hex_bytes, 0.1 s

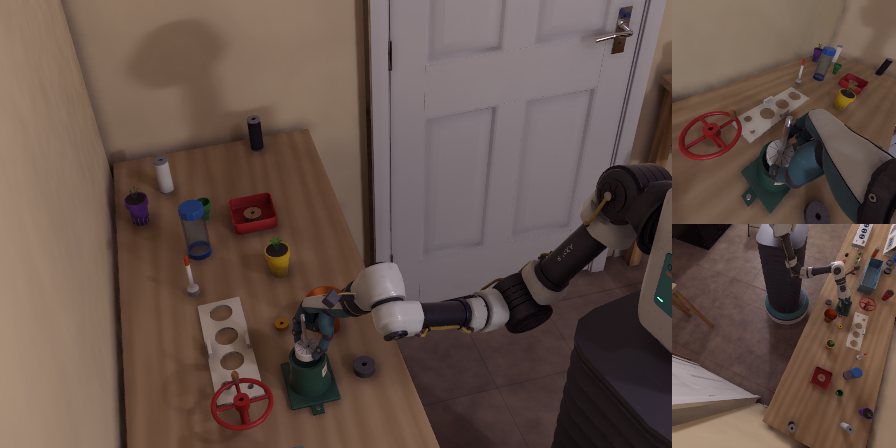R -114 1145 1003, -35 89 -30, -66 0 75, 25, tips 15 19 124, 15 74 125, 6 46 63, -10 43 56, -22 41 51. Base. Camera 2097, -3 64 77, 100 5 0

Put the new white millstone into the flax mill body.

7E9800832800800800E41800800800800800800800800800800800800800800800800800800
